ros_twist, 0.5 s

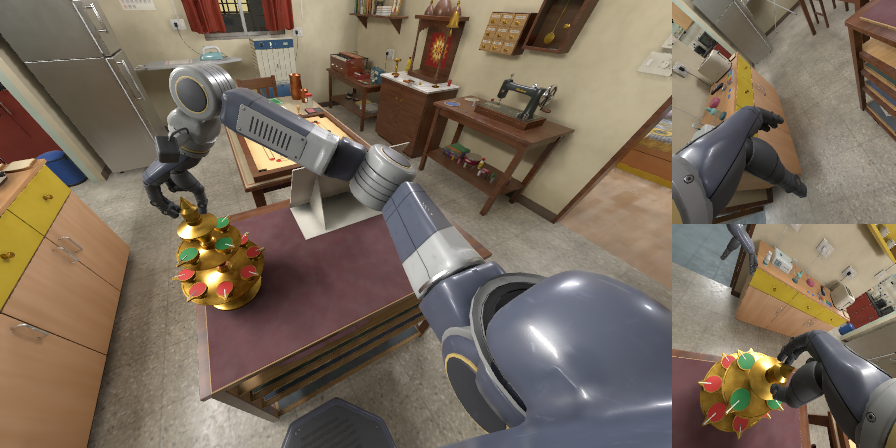R 545 95 1142, 0 0 -100, 37 93 0, 37, tips 15 21 124, 24 73 125, 6 72 125, -10 40 66, -22 40 59. L 430 557 983, 0 0 -100, -100 -9 0, 96, tips 15 12 123, 21 -106 124, 4 -106 125, -13 -107 122, -28 -104 102. Base. Head -25 45. Camera 108 -33 1443, 64 -30 -71, -42 -91 0

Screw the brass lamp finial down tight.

right_twist: {linear: {x: 0.002, y: 0.001, z: 0.002}, angular: {x: 0.00, y: 0.01, z: 1.36}}
right_gripper: {position: 0.037}
right_thumb: {thumb_x: 0.000, thumb_y: 0.000, thumb_z: 0.000}
right_index: {index_x: 0.000, index_y: 0.000, index_z: 0.000}
right_middle: {middle_x: 0.000, middle_y: 0.000, middle_z: 0.000}
right_ring: {ring_x: 0.000, ring_y: 0.000, ring_z: 0.000}
right_little: {little_x: -0.001, little_y: -0.002, little_z: -0.001}
left_twist: {linear: {x: 0.000, y: 0.001, z: 0.000}, angular: {x: 0.00, y: 0.00, z: 0.00}}
left_gripper: {position: 0.096}
left_thumb: {thumb_x: 0.000, thumb_y: 0.000, thumb_z: 0.000}
left_index: {index_x: 0.000, index_y: 0.000, index_z: 0.000}
left_middle: {middle_x: 0.000, middle_y: 0.000, middle_z: 0.000}
left_ring: {ring_x: 0.000, ring_y: 0.000, ring_z: 0.000}
left_little: {little_x: 0.000, little_y: 0.000, little_z: 0.000}
cmd_vel: {linear: {x: 0.000, y: 0.000}, angular: {z: 0.000}}
head: {pan: 0.00, tilt: 0.00}
